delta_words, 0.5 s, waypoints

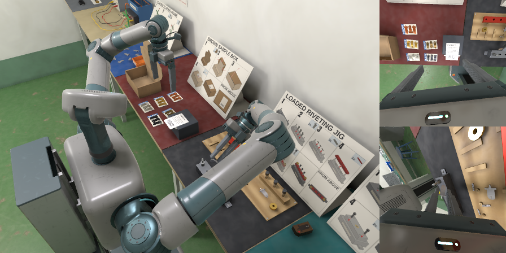R 72 900 784, -66 66 -36, 74 64 -18, 24. L -145 712 1077, 0 100 0, 62 0 -78, 128. Base. Camera 1804, -3 68 74, 100 4 0

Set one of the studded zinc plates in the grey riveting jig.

R left 20 up 6 near 28 tipnear 35 cw 29 tipright 13 close 2 L right 0 B500500500
